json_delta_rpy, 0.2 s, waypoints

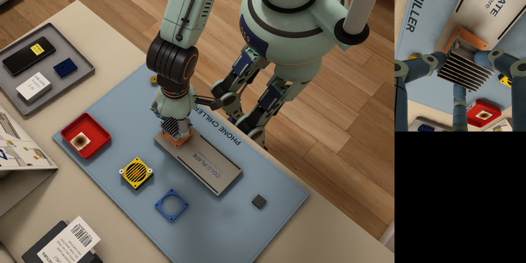R 426 196 107, -1 -5 -100, 96 28 -3, 41, tips 0 -28 146, 25 14 146, -26 14 146. Base. Camera 602 598 888, -23 -40 -89, -86 51 -1

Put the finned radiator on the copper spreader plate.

{"arm": {"position": {"x": 0.0, "y": 0.0, "z": -15.0}, "rotation": {"roll": 0.4, "pitch": -0.4, "yaw": 0.0}, "grip": 0.19, "thumb": {"thumb_x": 0.0, "thumb_y": 5.2, "thumb_z": -1.5}, "index": {"index_x": -13.9, "index_y": -5.1, "index_z": -5.0}, "middle": {"middle_x": 13.3, "middle_y": -4.7, "middle_z": -4.4}}, "base": {"forward": -0.2, "left": -0.1, "turn_left": 0.0}}
